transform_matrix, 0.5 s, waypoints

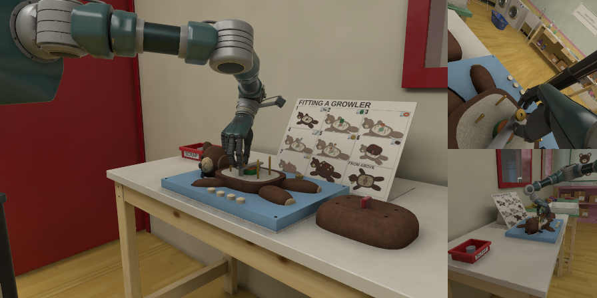R 460 -352 71, -2 -1 -100, -100 -2 2, 35, tips 15 22 124, 24 71 125, 6 72 125, -10 40 66, -21 39 60. Base. Camera -390 -808 308, 84 51 -20, 51 -86 -2
matrix: 0.024 -1.000 -0.018 0.460 -1.000 -0.024 -0.008 -0.352 0.008 0.018 -1.000 0.071; gripper: 0.035; thumb: 0.015 0.022 0.124; index: 0.024 0.071 0.125; middle: 0.006 0.072 0.125; ring: -0.010 0.040 0.066; little: -0.021 0.039 0.060
base: 0.000 0.000 0.000

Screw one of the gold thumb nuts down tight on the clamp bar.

matrix: 0.025 -1.000 -0.015 0.461 -1.000 -0.025 -0.011 -0.352 0.011 0.016 -1.000 0.071; gripper: 0.022; thumb: 0.015 0.028 0.124; index: 0.024 0.064 0.125; middle: 0.006 0.065 0.125; little: -0.022 0.039 0.059
